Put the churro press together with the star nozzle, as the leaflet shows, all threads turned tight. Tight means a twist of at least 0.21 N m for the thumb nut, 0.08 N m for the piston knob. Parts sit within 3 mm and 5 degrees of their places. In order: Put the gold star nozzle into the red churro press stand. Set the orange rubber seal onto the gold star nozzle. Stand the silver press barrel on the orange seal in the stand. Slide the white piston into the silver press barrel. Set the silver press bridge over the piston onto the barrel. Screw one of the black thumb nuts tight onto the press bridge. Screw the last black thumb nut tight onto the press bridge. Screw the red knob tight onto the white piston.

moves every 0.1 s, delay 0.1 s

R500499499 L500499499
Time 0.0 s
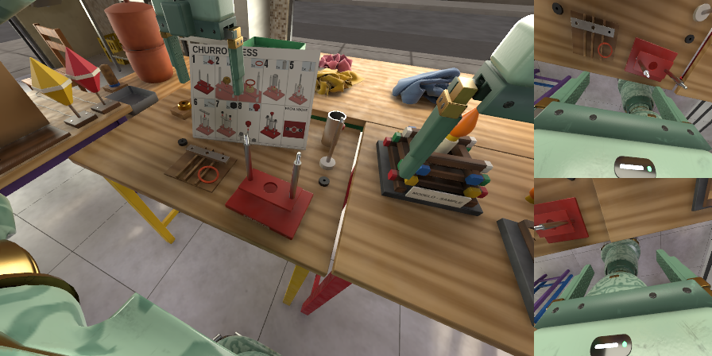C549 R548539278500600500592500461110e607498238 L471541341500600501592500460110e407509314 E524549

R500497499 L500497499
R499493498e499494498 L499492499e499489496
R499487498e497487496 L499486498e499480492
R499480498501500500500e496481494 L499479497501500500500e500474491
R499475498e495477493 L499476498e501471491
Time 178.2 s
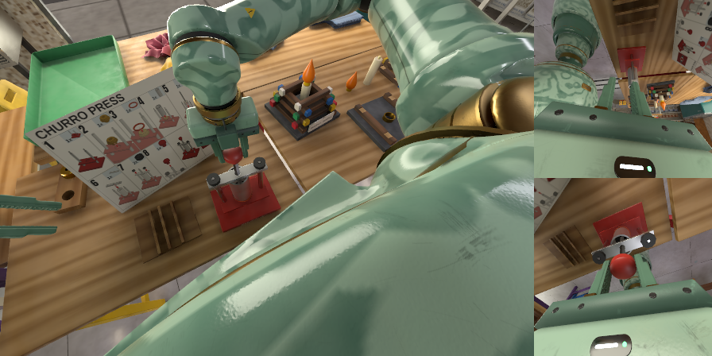C562 R479589308500600500600500499040e539529349 L419577274558578524482484597026e374521190 E461562

R501503500500557500500 L529507519503495481500
R501503500500557501500 L529506519503495480500
R501503500500556500500 L529506520503495480500e498536511
R501503500500556500500 L528506520503495481500e500544510
R501503500501557500500e499519499 L528506519502495480500e503546510
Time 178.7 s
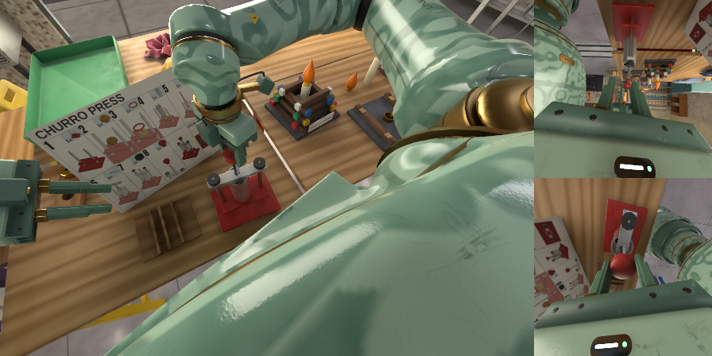C562 R479589308500600499560499420040e539535349 L432580283577555532470487594026e373536197 E461562

R501503500501557500500 L528506518501496480500e506546512
R501503500501556500500 L528507518501497480500e509549512
R500503500501556500500 L529507518502497480500e513551512
R500503500501556500500 L532509519502497484500e517549514
R501503501501557500500 L535512520501498488500e521547518
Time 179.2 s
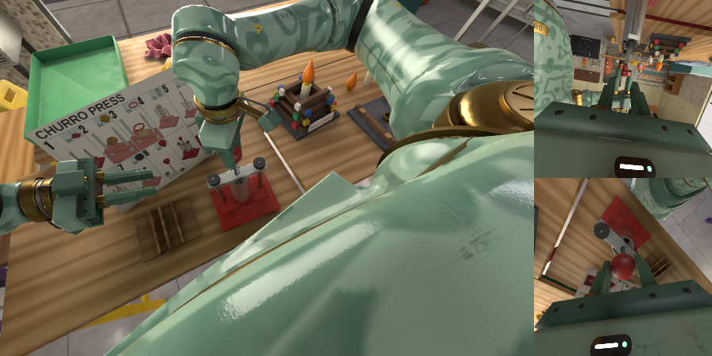C562 R479589308500600499455499411040e539545348 L448584294590523538461498592026e379561204 E461562

R502503501501557499500 L540517521500499493500e525544522
R502503501501556499500 L542521521e527540523
R501503500501556499500e497510498 L539520519
R502503500501557499500e498504499 L533517515
R502503500500557499500e499501500 L525513511
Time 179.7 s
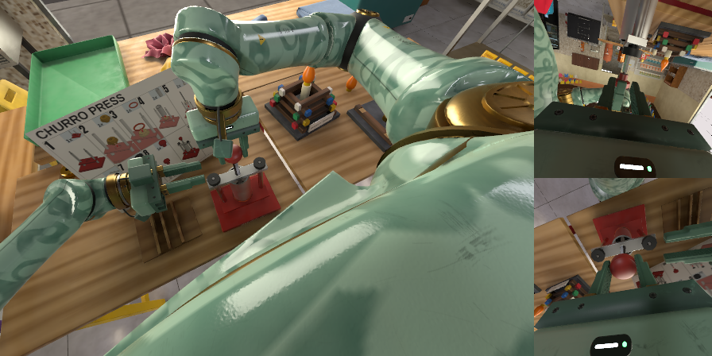C562 R478589308499600500402499481040e538551347 L466593303591517539461500592026e390578216 E461562

R502503500500556499500e499501500 L517510507
R502503500500556499500e500501500 L509505503
R503503500499556499500e500501499 L503501501
R503503500499556499500
R503503500499553499500 L501500500
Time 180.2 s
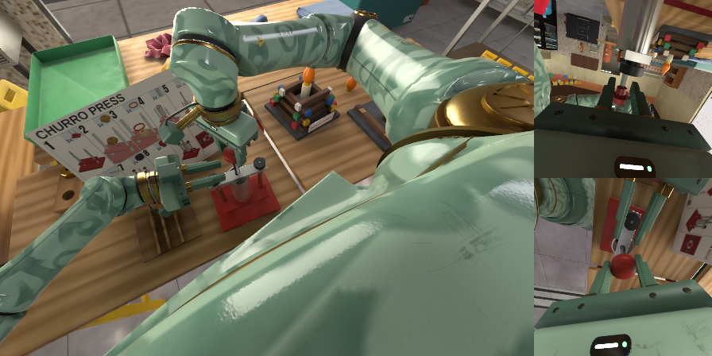C562 R478589308499600500432499573040e538551347 L472596306590517539460500592026e393580218 E461562

R503503500499534499500e500507498
R503503499499514499500
hold
hold
hold
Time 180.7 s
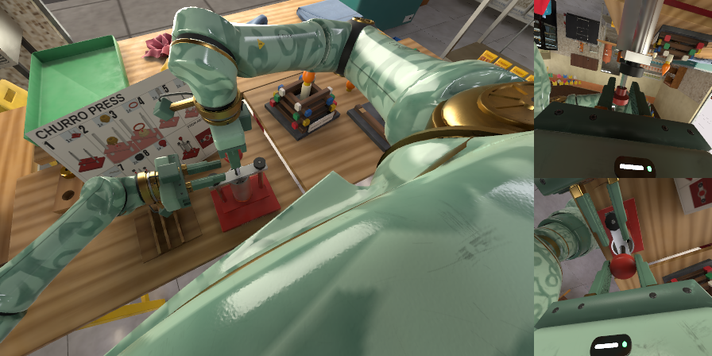C562 R478589308499600500466499594040e538553347 L472596306590517539460500592026e393580218 E461562

hold
hold
L502500501
hold
L501500500
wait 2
R503503500499500499514
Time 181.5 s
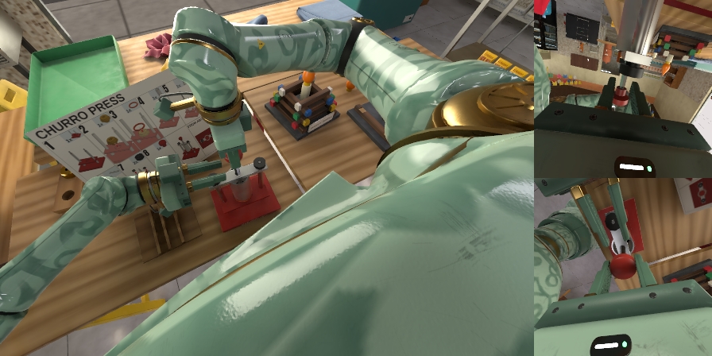C562 R478589308499600500466499594040e538553347 L472596306590517539460500592026e393580219 E461562

hold
hold
R500500499
R500500499500487499500 L503500501
R500500499500466500500 L509501504
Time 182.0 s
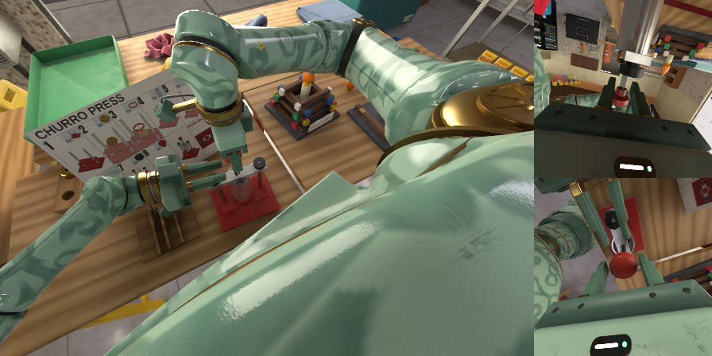C562 R479590308500600500460500592054e538553347 L473596306590518539460500592026e393580219 E461562

R501499500500450500500 L513502506501500500500
R501499500500444500500 L515503507
R500499500500443500500 L514503507
R500499499500444500500 L512502506
R500499500500444500500 L509501504
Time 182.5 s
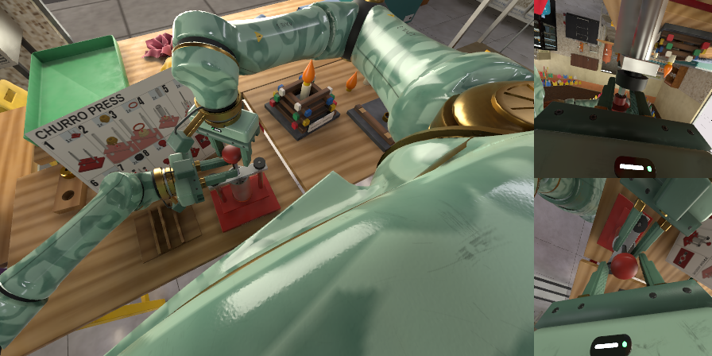C562 R479590308500600500402500519054e539544348 L479598309591517539461500592026e397582224 E461562

R500499500500444500500
R500499500500444500500
R500499499500443500500 L500500499
R500499499500443499500
R500499500500444499500
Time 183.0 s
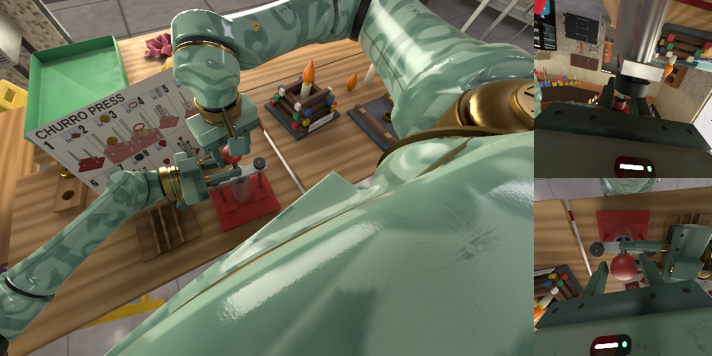C562 R479590308500600500434500425054e539536349 L480598310590517539460500592026e397582224 E461562

R500499500500444500500
R501500500500444500500
R501500500500443500500
R500499499499443500500
R500499499499444500500
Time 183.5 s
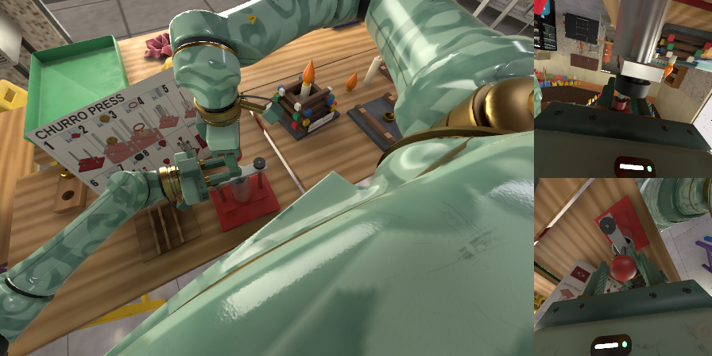C562 R479590308500600500530500405054e539529349 L480598310590517539460500592026e397582224 E461562

R500499500500444500500
R500499500500444500500
R500499499500444500500
R500499500500443500500
R500499500500443500500
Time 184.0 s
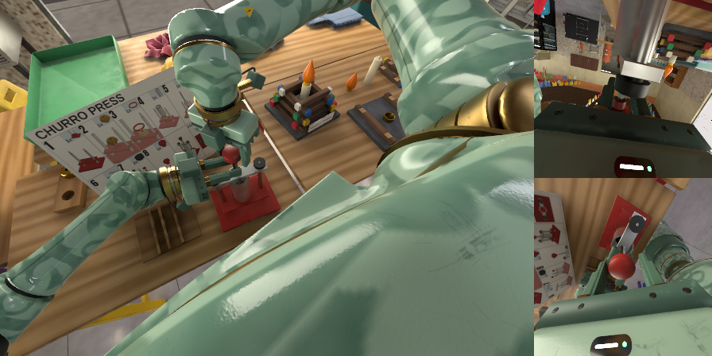C562 R479589308500600500599500486054e538522348 L480598310590517539460500592026e397582224 E461562

R500499500500444500500
R500499499500444499500
R500499499500443499500
R500500500500443500500
R500499500500444500500
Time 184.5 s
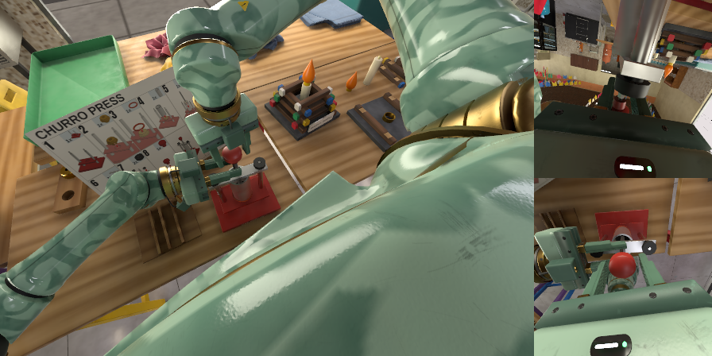C562 R479589308500600500563500578054e538517347 L480598310590517539460500592026e397582224 E461562

R500499500500444500500
R500499499500456500500
R500499499500478500500
hold
hold
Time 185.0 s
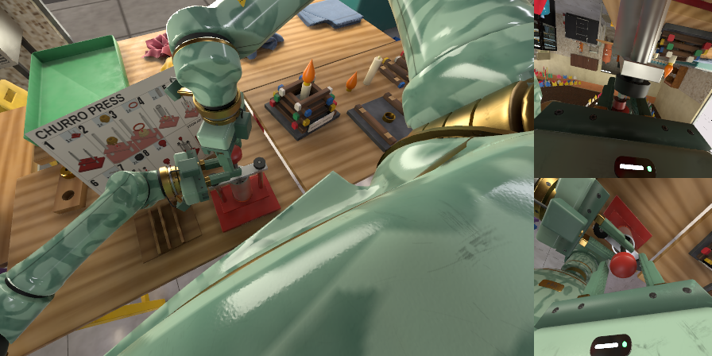C562 R479589308500600500518500598054e537514346 L480598310590517539460500592026e397582224 E461562

R500500500500500500460 L500500500500500500474
R500500500500500500460
R501500500500500500460
R501500500500500500490
R501500500500512500490
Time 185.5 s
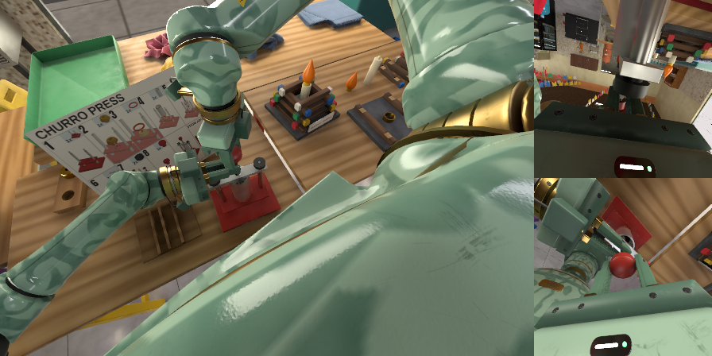C562 R479589308500600500519501598040e537514346 L480598310590517539460500592012e397582224 E461562

R500500500500534500490 L500499499
R500500500500551500500
R500500500500556500500
R501500500500557500500
R501500500500557500500
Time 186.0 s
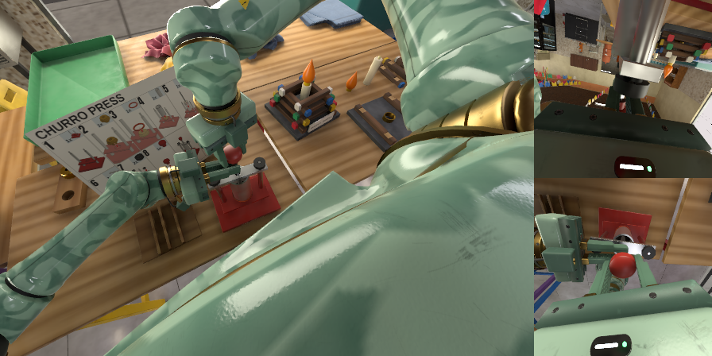C562 R479589308500600500585500553040e538518347 L480598310590517539460500592011e397582224 E461562

R501500500500556500500
R500500500500556499500
R500500500500557499500
R501500500500557500500
R501500500501557500500
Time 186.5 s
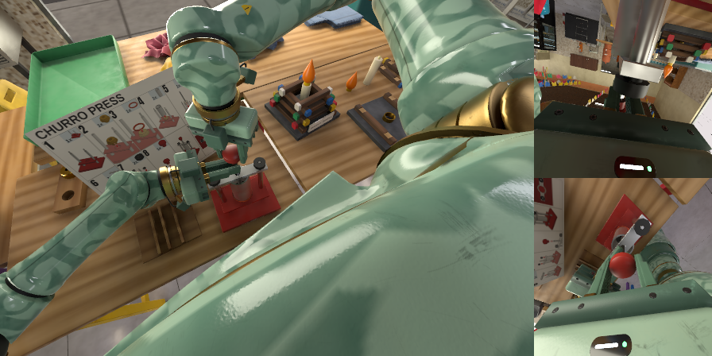C562 R478589308500600500584500446040e539524348 L481598310590517539460500592011e397582224 E461562

R501500500500556500500
R501500500500556500500
R501500500500557500500
R501500499500557500500
R501500499500557500500
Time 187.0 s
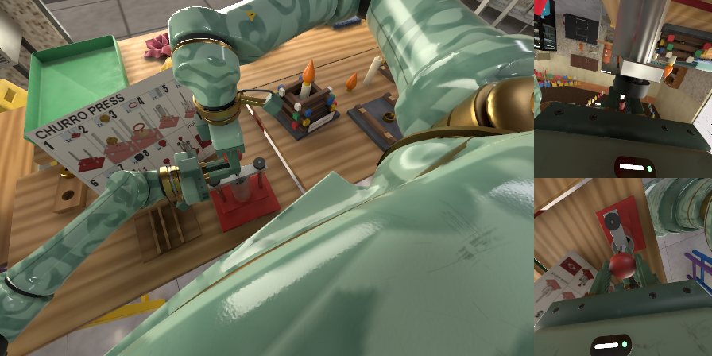C562 R478589308500600500508500400040e539530349 L481598310590518539460499592011e397581224 E461562

R501500500500556500500
R501500500500556500500
R501500500500557500500
R501500499500557500500
R501500499500556500500
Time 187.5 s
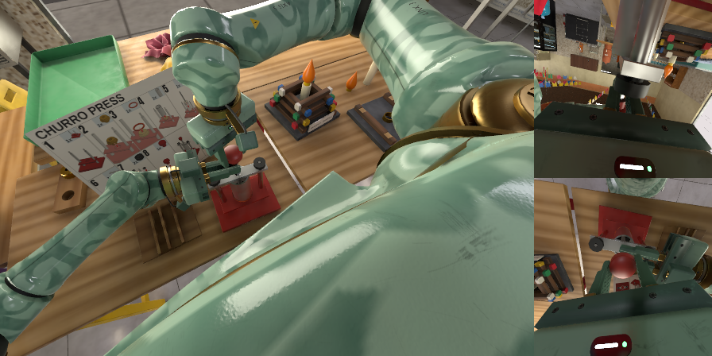C562 R478589308499600500418499442040e539538349 L481598310590517539460499592011e397582224 E461562

R501500499500556499500
R500500499500556499500
R500501499500557500500
R501500499500557500500
R501500499500556500500
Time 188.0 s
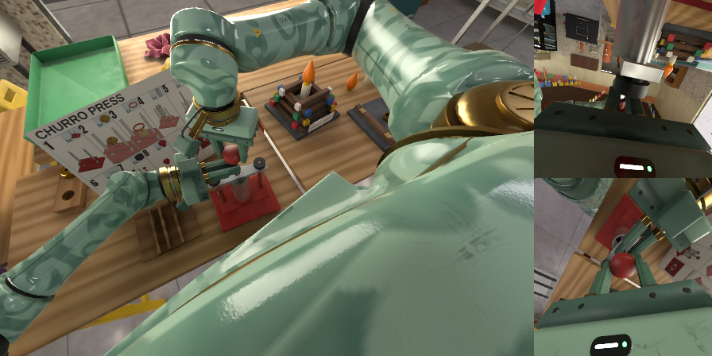C562 R479589308500600500408500540040e538545348 L480598310590517539460499592011e397582224 E461562

R500500500500556500500
R500500499500556500500
R500500499500544500500
R500500499500523500500
R500500500
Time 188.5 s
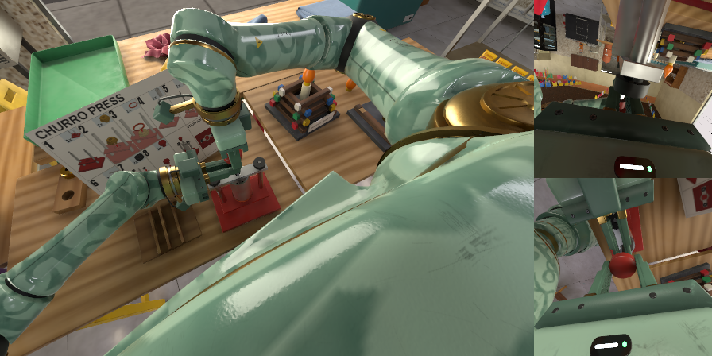C562 R478589308500600500466500594040e537552347 L480598310590517539460499592011e397582224 E461562

hold
hold
R501500500500500500514
hold
hold
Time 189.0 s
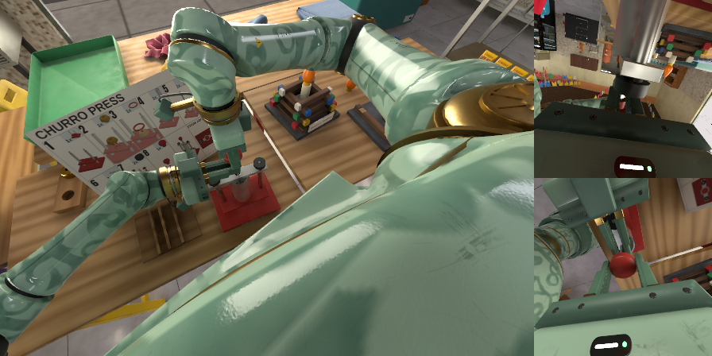C562 R479589308501600499467501594054e538552347 L480598310590517539460500592011e397582224 E461562

R500500499
R500500499501487500500
R500500499500465500500
R500499500500450500500
R500499500500444500500
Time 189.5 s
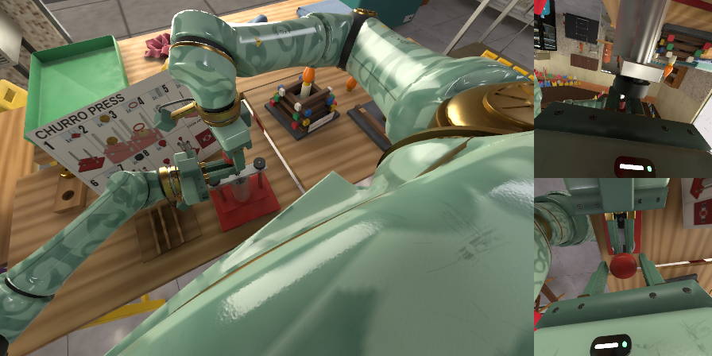C562 R479590308500600500431500572054e538548348 L480598310590517539460500592011e397582224 E461562

R500499500500443500500
R500499499499444500500
R500499499499444500500
R501499500500444500500
R501499500500444500500
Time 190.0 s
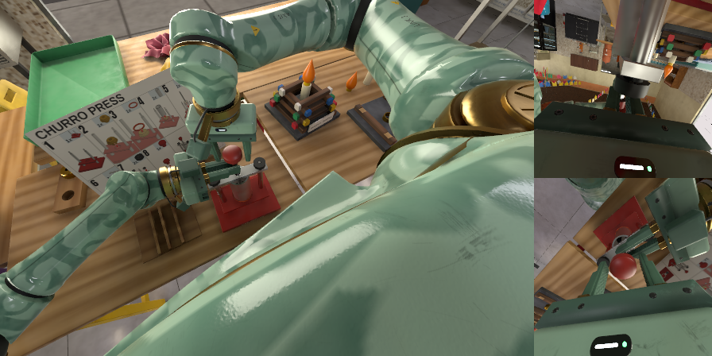C562 R479590308500600500402500478054e539540349 L480598310590517539460500592011e397582224 E461562

R500499499500444500500
R500499499500443500500
R500499500500443500500
R500499500500444500500
R500500500500444500500
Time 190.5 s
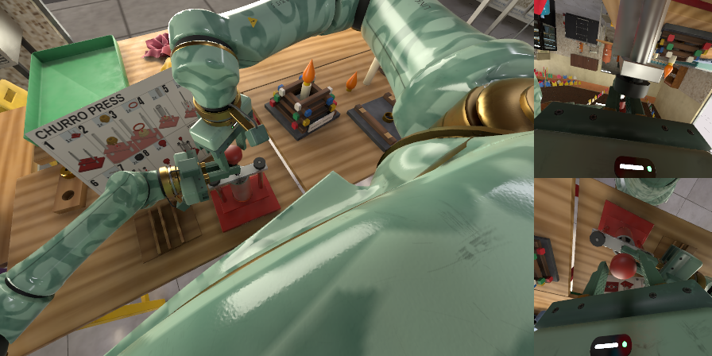C562 R479589308500600500469500405054e539532349 L480598310590517539460500592011e397582224 E461562

R500500499499443500500
R500499499499443500500
R501499500500444500500
R501499500500444500500
R500499500500444500500
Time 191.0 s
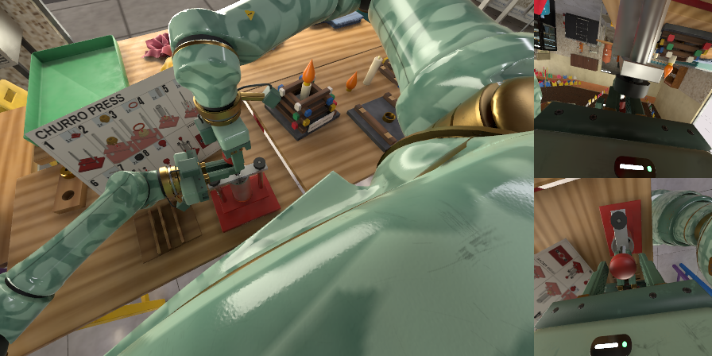C562 R479589308500600500573500431054e539525349 L480598310590517539460500592011e397582224 E461562

R500499499500443500500
R500500499500443500500
R500500499500444500500
R500499500500444500500
R500499500500443500500
